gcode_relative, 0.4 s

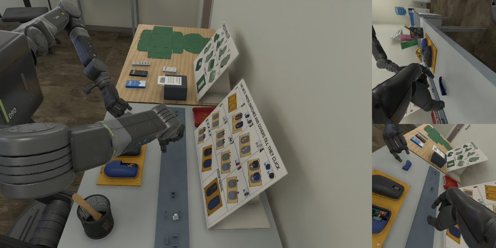R 511 -5 903, 0 1 -100, 21 98 1, 11, tips 15 28 124, 15 65 125, 6 44 75, -10 40 66, -21 39 60. L 341 227 843, 76 -1 -65, 2 100 0, 45, tips 15 -5 125, 15 -88 126, 6 -43 74, -10 -40 66, -21 -39 59. Base. Camera 525 -576 1493, 6 76 -65, 100 -2 7

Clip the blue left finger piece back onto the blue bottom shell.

T1 G91 G1 X0.0 Y0.0 Z0.0 A0.0 B0.0 C0.0 S11.3
T2 G91 G1 X4.6 Y-1.9 Z3.8 A0.1 B6.7 C-0.8 S45.2
